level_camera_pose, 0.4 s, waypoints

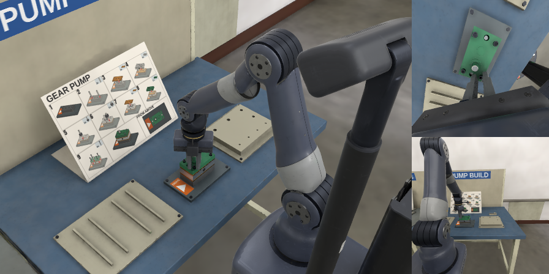R -21 984 954, 1 100 -1, 100 -1 -5, 14. Base. Camera 1081, 1 67 74, 100 -2 0
R495746488501600499600499495014 B500500500

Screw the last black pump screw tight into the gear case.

R495746488500600499590500544000
